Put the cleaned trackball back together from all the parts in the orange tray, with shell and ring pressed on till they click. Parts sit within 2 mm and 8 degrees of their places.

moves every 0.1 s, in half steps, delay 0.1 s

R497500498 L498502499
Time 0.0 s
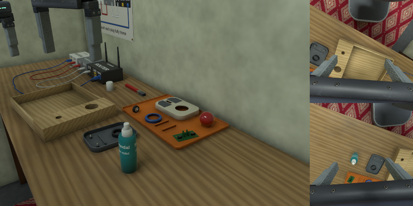C525 R459530368500600500414500551110e398464319 L392542424500600500414500551110e317466416

B499499503
B497497510
R497502501 L496500500 B495494519
B493490530
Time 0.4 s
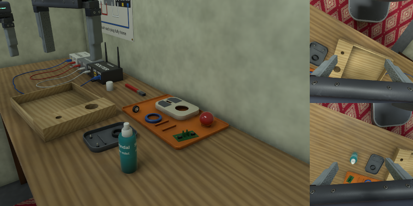C525 R459530369500600500413500550110e399464319 L391543425500600500413500550110e317466415

R498502499 B490487540
B488484550
B486481558
B484478565
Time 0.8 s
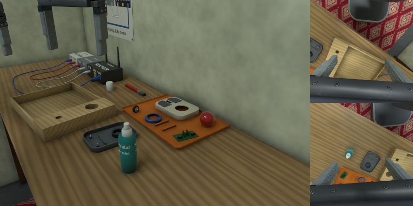C525 R459530378500600500408500539110e404464321 L385542425500600500408500539110e312466407

B482476570
B481474577
B481473581
B480472584
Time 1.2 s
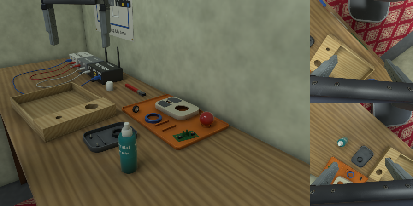C525 R456530392500600500402500519110e414464325 L374542423500600500402500519110e307466392

B480471586
B480471585
B480471585
B480472582
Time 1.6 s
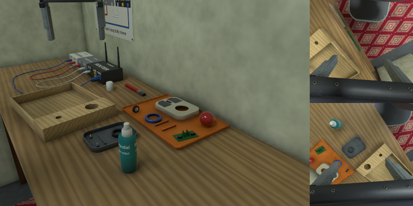C525 R448530411500600500400500492110e428464336 L361542418500600500400500492110e305466367

B481474579
B482475574
B484477569
B485479562
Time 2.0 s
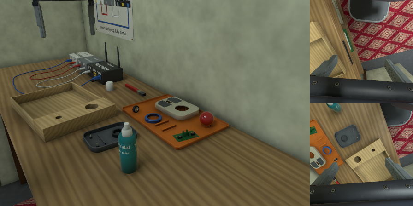C525 R440530421500600500404500473110e433464343 L353542412500600500404500473110e307466354

B487483553
B489486544
B491489536
B493491526
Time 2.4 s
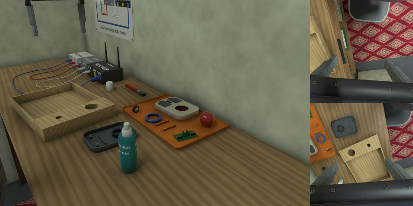C525 R432530429500600500409500459110e437464351 L348542407500600500409500459110e311466342

B496495514
hold
hold
hold
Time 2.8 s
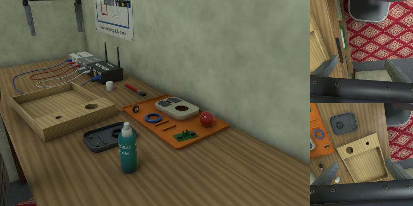C525 R430530430500600500410500456110e438464353 L347542406500600500410500456110e313466338

hold
R512500496500500500460
R526500492500502500500
R550500488500510500500
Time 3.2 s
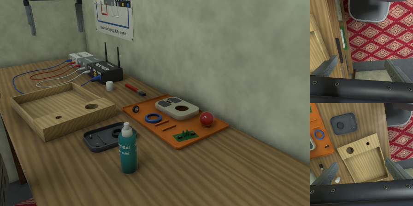C525 R432530430500600500410500456110e438464353 L346542406500600500410500456110e313466338

R572502486500518500510
R596504482500538500500
R607506479501556498500
R603508481501568498500
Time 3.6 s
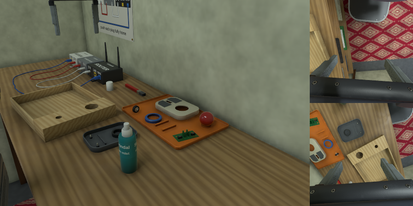C525 R448531428499600499403499474096e438463351 L347542406500600500410500456110e313466338

R589510485501572498500
R577512486500572500500
R573512484500574500500
R571514485500572500500
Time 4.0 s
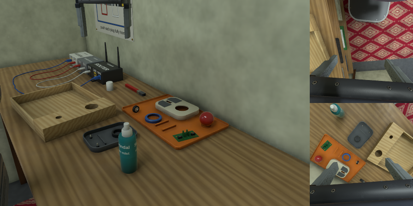C525 R466533425499600500403499524110e436463353 L346542406500600500410500456110e313466338

R569518486501572498500
R569522486499572497500
R569524486500572500500
R568526485500572500500
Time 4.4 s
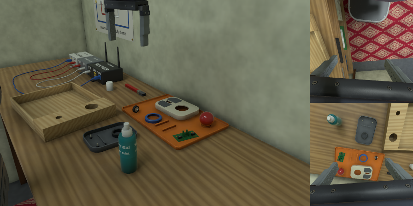C525 R481536422500600500428500569110e436463358 L346542406500600500410500456110e313466338

R567530487501572498460
R562534487501570498460
R562538487500572500460
R560542487500572500500
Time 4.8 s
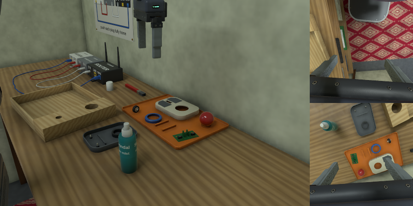C525 R494543420500600500472500596102e439465367 L347542406500600500410500456110e313466338

R557544491501572498460
R553548490501572498460
R550554488500574500464
R547560489500574500500
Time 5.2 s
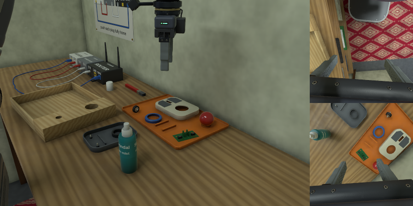C525 R507554418499600500530500595070e444471379 L346542406500600500410500456110e313466338

R540562492501570498500
R536568492501570498500
R533576492500570500500
R532596494500570500500
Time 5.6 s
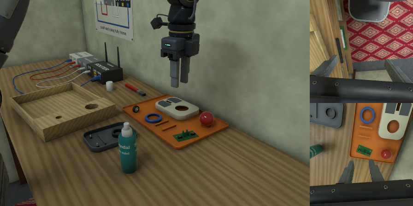C525 R514565417500600500568500573034e448476385 L346542406500600500410500456110e313466338

R528610493501562498500
R518606494501542498500
R509588494501522498500
R502564497
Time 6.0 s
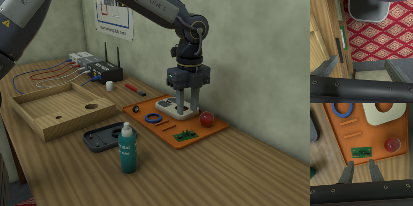C525 R520586416500600500590500543034e455487395 L347542406500600500410500456110e313466338

R499540497500502500500
R498520499
hold
hold
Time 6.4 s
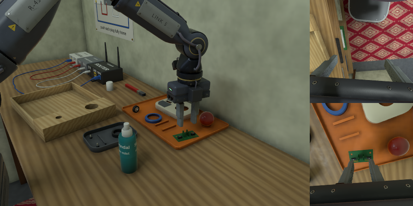C525 R520594416500600500591500541034e458491398 L347542406500600500410500456110e312466338

R499500497
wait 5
R498508496
R497518498
R498530499
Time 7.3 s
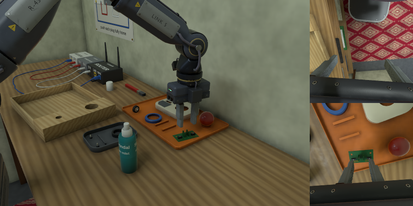C525 R520595416500600500591500541034e458491398 L346542406500600500410500456110e313466338

R498536499
R499530497
R499520497
R501510498
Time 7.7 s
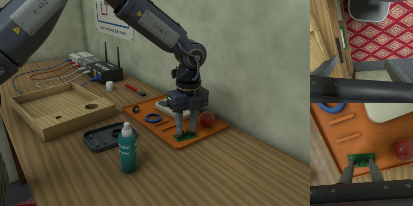C525 R519601416500600500591501541034e460495400 L347542406500600500410500456110e313466338

hold
R498500499
R498500499501500498476
hold
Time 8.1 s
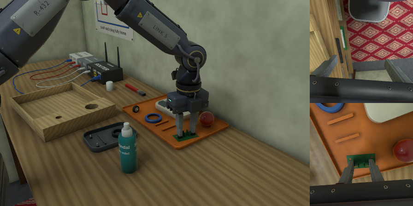C525 R519602416500600500591500541034e460495400 L347542406500600500410500456110e313466338

R499502497
hold
hold
hold
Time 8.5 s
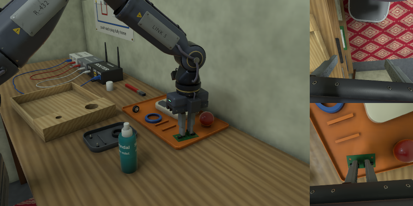C525 R519602416500600500591500541016e460495400 L347542406500600500410500456110e313466338

hold
R499502497500500500493
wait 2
R499490497
R497474498
R483448497500492500500
R465434495500480500500e468442464
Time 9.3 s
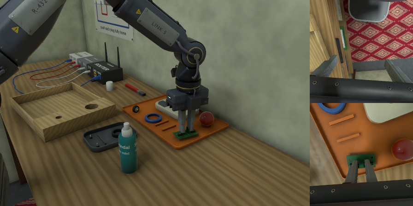C525 R519598416500600500591500541016e459494400 L347542406500600499410500456110e313466338

R441436492500460500500
R422450489499440502500
R413468489499428502500
R415480490499426502500
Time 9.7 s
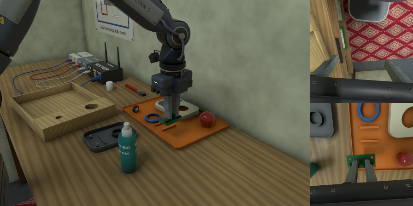C525 R506586415500600500573500569016e451481391 L346542406500600499410500456110e313466338

R419490490500428500500
R417494489500426500500
R417498489500426500500
R416500491499426502500
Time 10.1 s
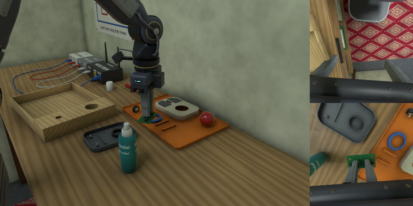C525 R487584413501600500522500598016e443471379 L347542406500600499410500456110e313466338

R416502491499426502500
R417506489500428500500
R409512488502426501500
R408518490502432501500
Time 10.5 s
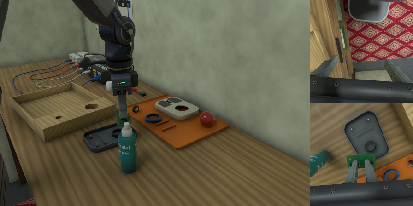C525 R472585412501600500476500597016e440468373 L347542406500600499410500456110e313466338

R415532490500450500500
R428546491499468502500
R455546493499484502500
R482534496
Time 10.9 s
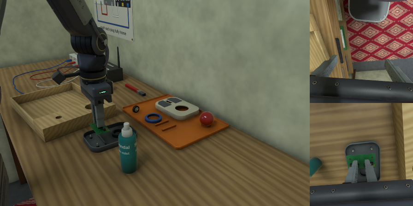C525 R456592410500600500445500584016e439467372 L346542406500600500410500456110e313466338

R496518495
hold
hold
hold
R500502500
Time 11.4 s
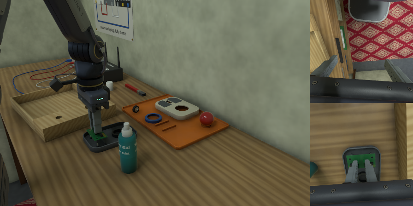C525 R455595410500600500445500583016e440468376 L347542406500600500410500456110e313466338

R498508499500502500500
R498512499
R498512499
R499512497
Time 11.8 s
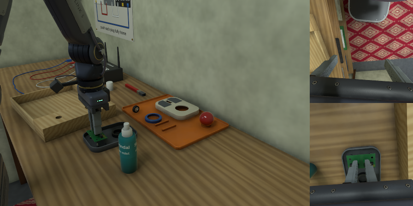C525 R455596410500600500445500584016e440469377 L347542406500600500410500456110e313466338

R499512497
R499512497
R500512500
R499514497
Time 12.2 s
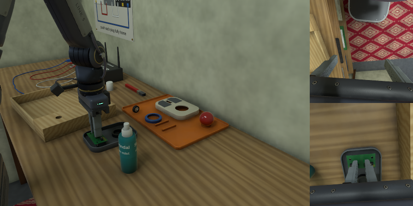C525 R455599410500600500445500584016e441470379 L347542406500600500410500456110e313466338

R499502497
hold
hold
hold
